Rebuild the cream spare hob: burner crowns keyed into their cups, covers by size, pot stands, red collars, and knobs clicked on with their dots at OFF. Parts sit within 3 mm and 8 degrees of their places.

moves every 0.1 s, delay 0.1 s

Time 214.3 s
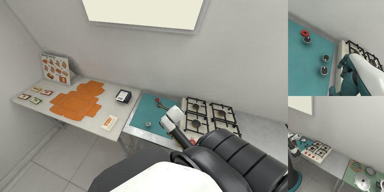C549 R554658337499600498556502583034t515513611i515581612m506543574r490540566l478539559e576625247 E474549

R498499505
R495500511
R491501523
R488504534
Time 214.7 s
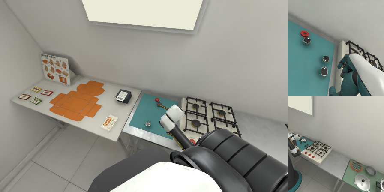C549 R553658342499600498556502583034t515513611i515581612m506543574r490540566l478539559e573626251 E474549

R483506549
R480509560501500500500
R479510565
R479512565501500499500
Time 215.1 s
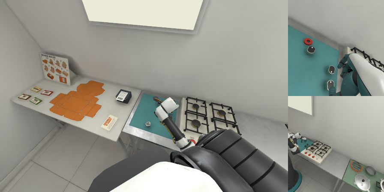C549 R546662362499600498556502583034t515513611i515581612m506543574r490540566l478539559e559630268 E474549

R479514565
R479517566502499499500
R480518562
R482519556
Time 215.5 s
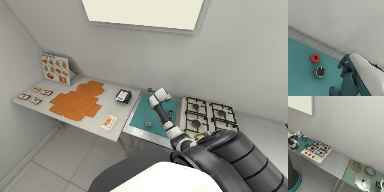C549 R539669387500600498555501583034t515513611i515581612m506543574r490540566l478539559e543626289 E474549

R486517543
R490514531
R495509517
R498505507
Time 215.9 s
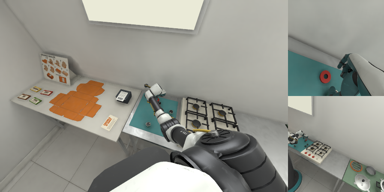C549 R534675400500600499555501583034t515513611i515581612m506543574r490540566l478539559e535619301 E474549

hold
R499499499
hold
hold
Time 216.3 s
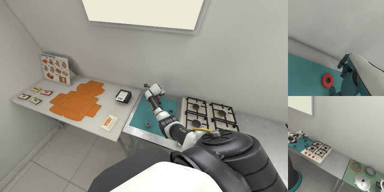C549 R534676401500600499555500583034t515513611i515581612m506543574r490540566l478539559e534618302 E474549

hold
hold
R500498498
R501497497
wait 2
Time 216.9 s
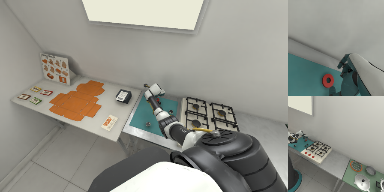C549 R534675401500600500555500583034t515513611i515581612m506543574r490540566l478539559e534619301 E474549

hold
R500504498
R499509498
R499514498
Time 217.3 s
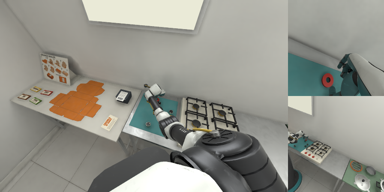C549 R535678401500600499555500583034t515513611i515581612m506543574r490540566l478539559e534619301 E474549

R499514499501500500500
R499515498
R499514498
R499512498
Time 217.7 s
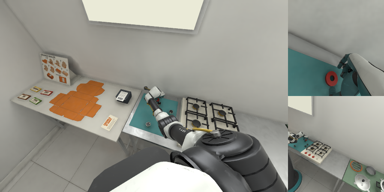C549 R534684401500600500556500583034t515513611i515581612m506543574r490540566l478539559e533618302 E474549

R500510499
R500507499
R500504499
hold
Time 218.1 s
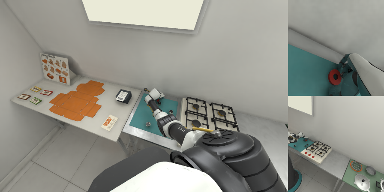C549 R534688401500600500555500583034t515513611i515581612m506543574r490540566l478539559e532617303 E474549

hold
hold
R500500499t501505496i501495496
R500501499
R500502499
